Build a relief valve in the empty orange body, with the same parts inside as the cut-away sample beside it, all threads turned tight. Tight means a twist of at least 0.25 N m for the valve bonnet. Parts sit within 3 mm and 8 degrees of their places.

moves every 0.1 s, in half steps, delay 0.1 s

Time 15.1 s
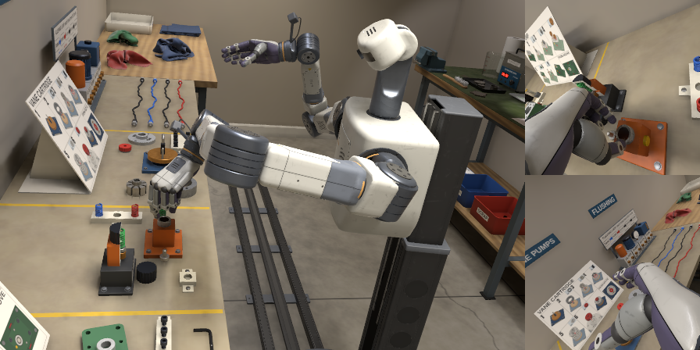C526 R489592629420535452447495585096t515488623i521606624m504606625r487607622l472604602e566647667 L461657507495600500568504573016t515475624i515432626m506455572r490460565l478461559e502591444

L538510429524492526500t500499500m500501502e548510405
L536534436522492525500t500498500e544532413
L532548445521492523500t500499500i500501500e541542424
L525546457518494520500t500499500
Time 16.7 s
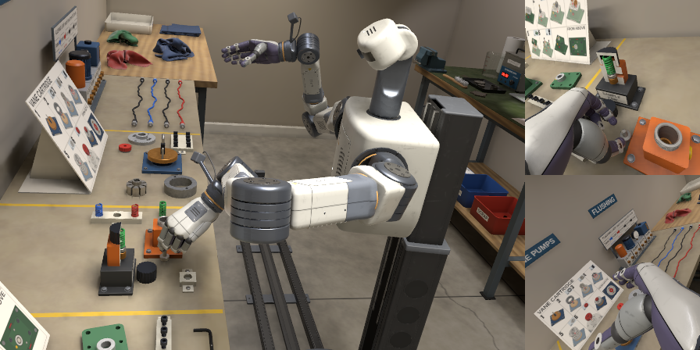C526 R490592628420535452447495585096t515488623i521606624m504606625r487607622l472604602e566647667 L465672492468592521561503579009t515471624i516436626m506457574r490460566l478461560e510605425

L495520504t500496500i500505500e493504506
hold
Lt500496500i501506500
Lt500496500i501505500
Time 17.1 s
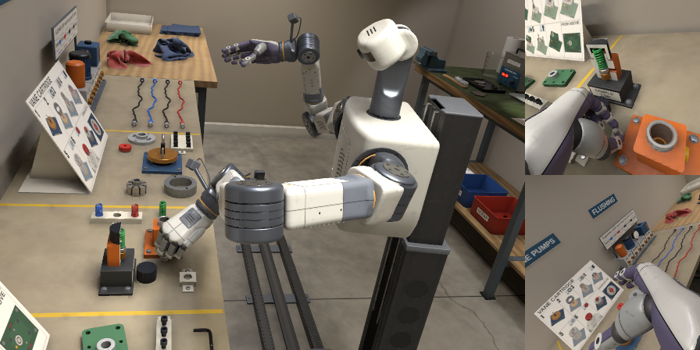C526 R490592628420535452447495585096t515488623i521606624m504606625r487607622l472604602e566647667 L463675493468592521561503579002t515466624i516442626m506457574r490460566l478461560e509605426

Lt500496500i501506500
Lt500497499i500504498
Lt500492497i501509496m500500498r500500498l501499498
L500492500t501487495i502513494m500500497r500500497
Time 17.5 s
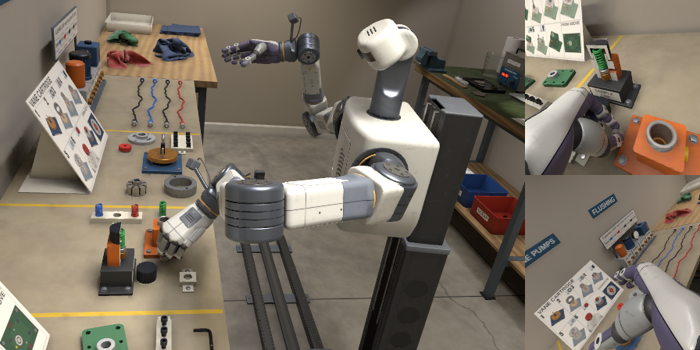C526 R490592628420535452447495585096t515488623i521606624m504606625r487607622l472604602e566647667 L463675493468592521561503579000t515465625i516444626m506457574r490460566l478461560e509605426

L500476500i502512495m500500497l501500497
L502450506500502500500m500500497r500500497l500500497
L502426516500506500500m500500497r500500497
L504414528500510500500m500500497r500500497l500500498e506452507
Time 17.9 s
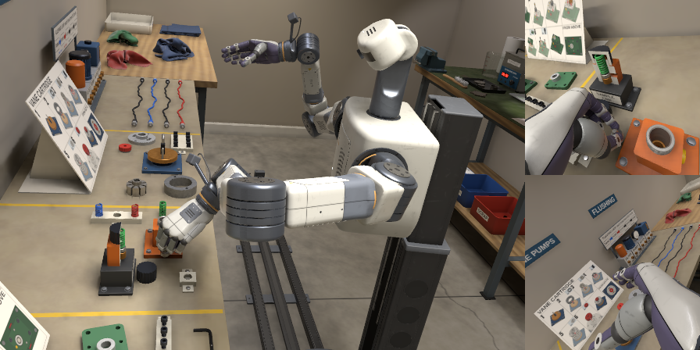C526 R490592628420535452447495585096t515488623i521606624m504606625r487607622l472604602e566647667 L464668493468592521561503579000t515464624i516445625m506456570r490460562l479460556e510601426

L507414540500512500500m500500497r500500497l501499498e502448516
L508434543500510500500
L508466541500508500500t502488496m500500497r500499497l500499498
L502490530
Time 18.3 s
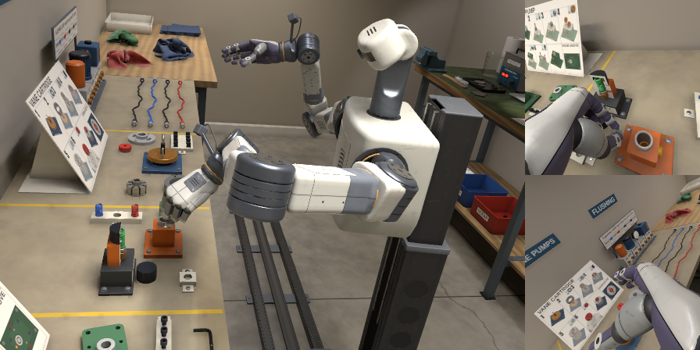C526 R490592628420535452447495585096t515488623i521606624m504606625r487607622l472604602e566647667 L465654501469592523567503574000t515464624i516445625m506456567r490460559l479460554e509594429

Lm500500497l500500498
L501500504r499499498l500499498
hold
Lm500499498r500499499
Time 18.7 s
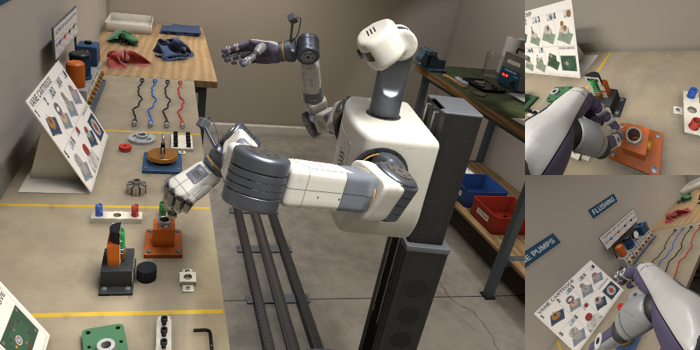C526 R490592628420535452447495585096t515488623i521606624m504606625r487607622l472604602e566647667 L465653504470592524568503574000t515464624i516445625m506456564r490458556l478459551e508593431

L498500501
L488502510
L478504519
L474506524
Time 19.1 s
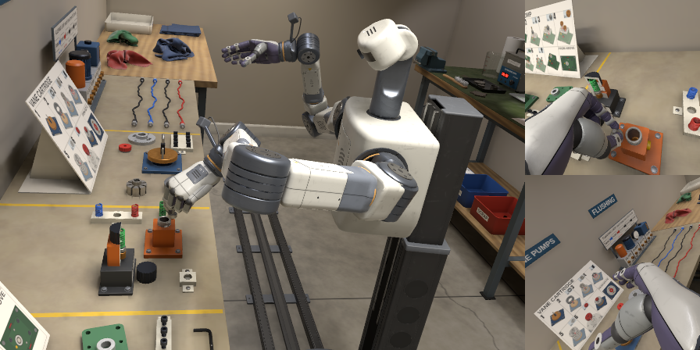C526 R490592628420535452447495585096t515488623i521606624m504606625r487607622l472604602e566647667 L464653505470592524568503573000t515464624i516445625m506455562r490458556l478458551e507594433

L475508522
L484510515
L491512507
L499516502500502500500
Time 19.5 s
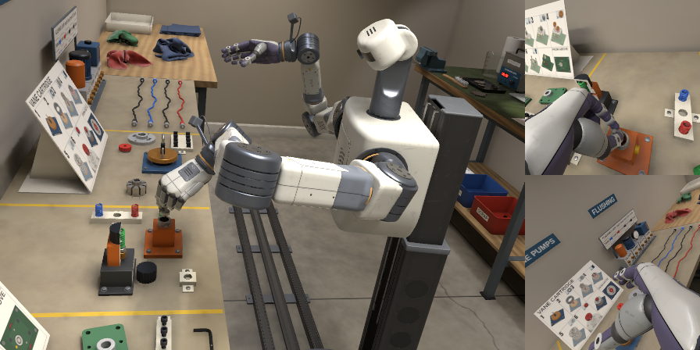C526 R490592628420535452447495585096t515488623i521606624m504606625r487607622l472604602e566647667 L460655509470592524568503574000t515464624i516445625m506455562r490458556l478458551e505595436

L500518500e497502505
L500520500
L500520500t502491497i502509497r499499500
L500518500t501497499i501503499r500499500
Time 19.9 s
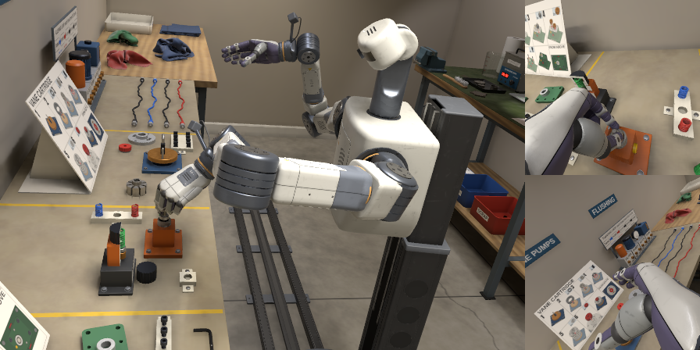C526 R490592628420535452447495585096t515488623i521606624m504606625r487607622l472604602e566647667 L460659509470592524568503573000t515464624i516445625m506455562r490458556l478458551e504596437

Lt500501500i500499500r500501500
Lt500503500i499497500r500501500
L500500500t500504500i499496500
Li499495500m500500501r500500501l500500501
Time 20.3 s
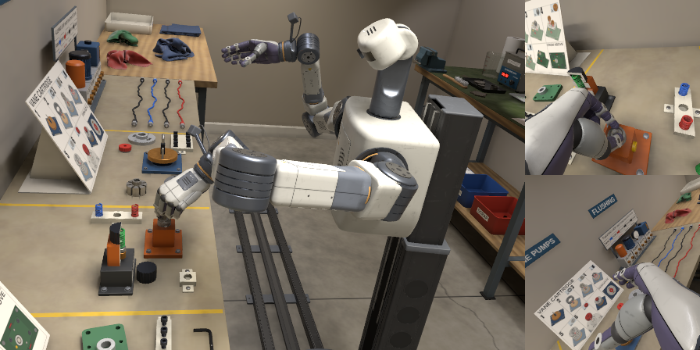C526 R490592628420535452447495585096t515488623i521606624m504606625r487607622l472604602e566647667 L460660509470592524568503573002t515466624i516443625m506455562r490458556l478458551e504597437

Li499496500m500501505r500500503l500501503
Lm500501504r500501503l501503504
L501492502i500498500m500501507r500501506l500501504
L502480506l500501502
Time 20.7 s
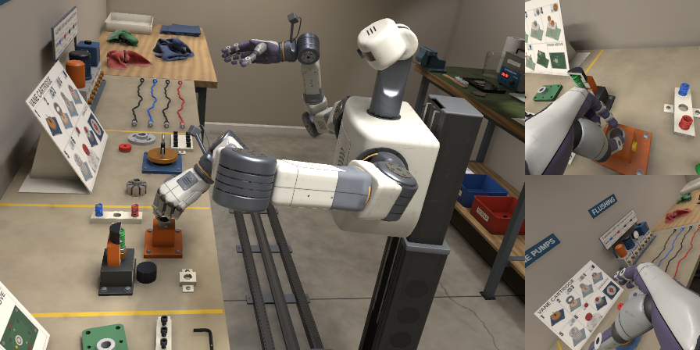C526 R490592628420535452447495585096t515488623i521606624m504606625r487607622l472604602e566647667 L460660509470592524568503573007t515469624i515438625m506456566r490459559l479460554e504597437

L501478525t500502500i500498500m500500503l500500502
L501490554500504500500m500500502r500500502
L500508581500506500500t500505500i500496500m500500502r500500502l500500502e468500571
L500522596502508501500m500500502r500500502e466506585
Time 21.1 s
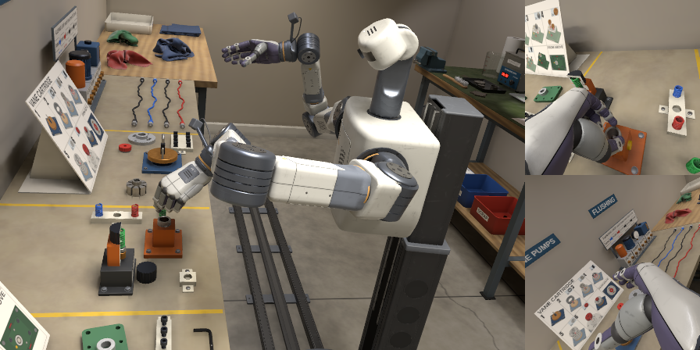C526 R490592628420535452447495585096t515488623i521606624m504606625r487607622l472604602e566647667 L460657516470592525569503572009t515470624i515436625m507457571r490460564l478461556e500596445

L500528594502508501500t500505500i500496500m500500502r500500502l500500502
L501526583502508501500m500500502
L501520562501506502500i499497500
L501514541501504502500l501500501
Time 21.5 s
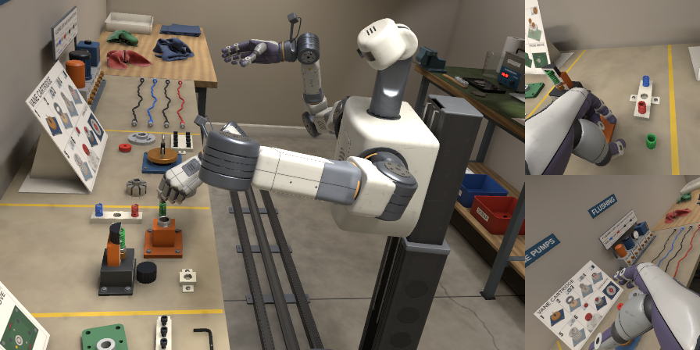C526 R490592628420535452447495585096t515488623i521606624m504606625r487607622l472604602e566647667 L460662534471592527573503568016t515475624i516432625m507457574r490460566l478461558e495599460

L500508523
L501504510502502499500
hold
hold
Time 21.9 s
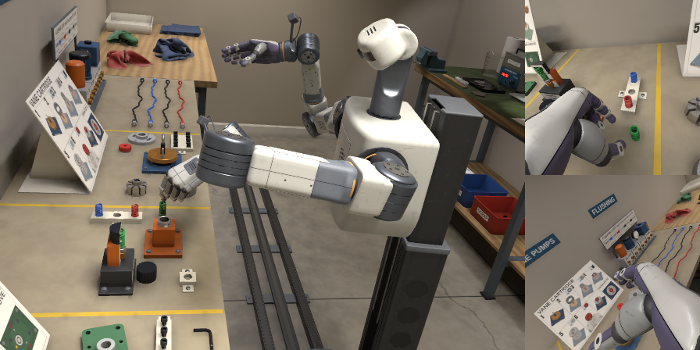C526 R490592628420535452447495585096t515488623i521606624m504606625r487607622l472604602e566647667 L460664538471592528574503567018t515476624i515430625m507457574r490460566l479461559e494600462

hold
hold
L490508507
L478518517i500502500
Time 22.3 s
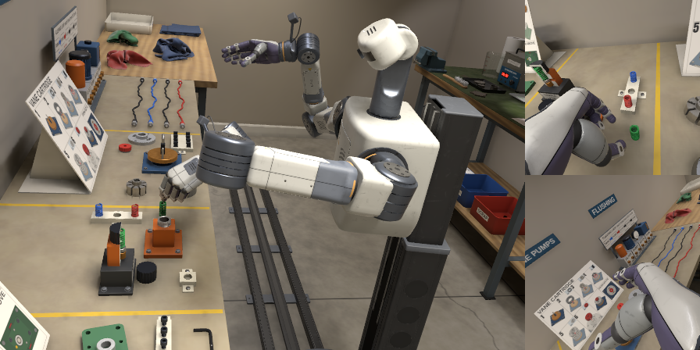C526 R490592628420535452447495585096t515488623i521606624m504606625r487607622l472604602e566647667 L460664538471591528574503567018t515476624i515430625m507457574r490460566l479461559e494601462

L471528523i500501500e494510531
L471532523498500501500t500497501i500503500e494512531
L478530517t500496500i500504499
L489528512i500505500
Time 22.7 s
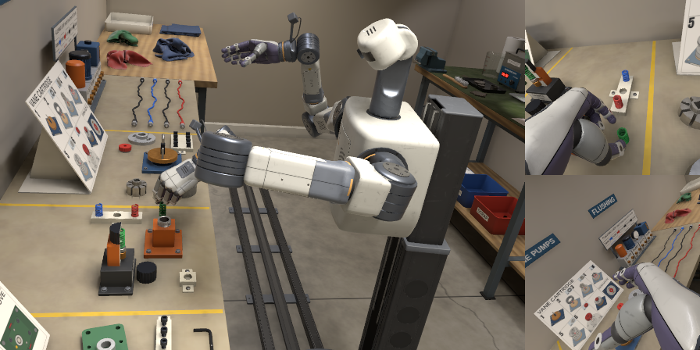C526 R490592628420535452447495585096t515488623i521606624m504606625r487607622l472604602e566647667 L454670543471592527574503567014t515474624i515433625m507457574r490460566l479461559e493604468

L495518504t500495500i500505500
L498508501
Li501505500
Lt500496500i501505500
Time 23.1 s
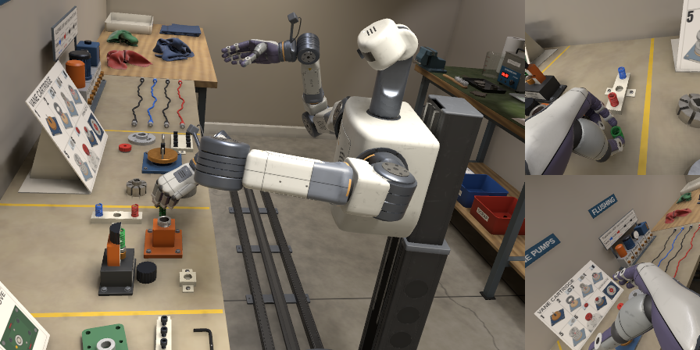C526 R490592628420535452447495585096t515488623i521606624m504606625r487607622l472604602e566647667 L453673543471592527574503567008t515470625i515437626m507457574r490460566l479461559e493605469

Lt500500499i500503500
Lt500495498i500504498
Lt501490497i501508497m500500497r500500497l500500498
L500492500t501486496i502511496
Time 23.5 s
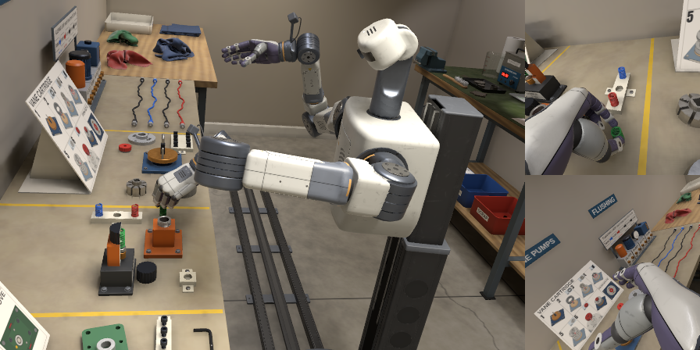C526 R490592628420535452447495585096t515488623i521606624m504606625r487607622l472604602e566647667 L453673543471592527574503567006t515469624i516440625m507457574r490460565l479461559e493605469

L500474500m500500497r500500497l501500497
L504456486m500500497r500500497
L509442460i502511496m500500497l501499498
L516436433m500500497r500500497l500500498e520454432
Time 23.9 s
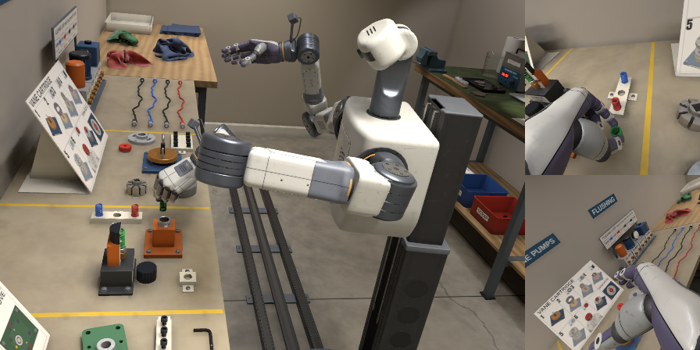C526 R490592629420535452447495585096t515488623i521606624m504606625r487607622l472604602e566647667 L454665540471592527574503567005t515468624i516440625m507456569r490460562l479460556e494602464

L520434417e529450411
L524438410m500500497r500500497l500500498e535458405
L525442406e542468401
L523454406t501488497m500500497r500499497l500499498e547478403
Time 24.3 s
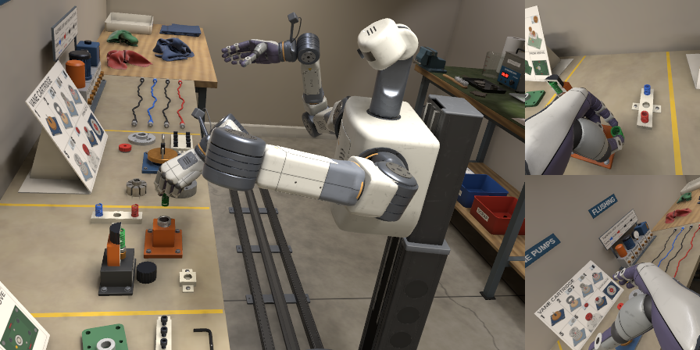C526 R490592628420535452447495585096t515488623i521606624m504606625r487607622l472604602e566647667 L459653523471591528574503567005t515468624i516440625m507456566r491460559l479460553e501593446

L524474408e550488405
L521494421m500499498l500499498
L515506444m500499498r499499499
L508510469
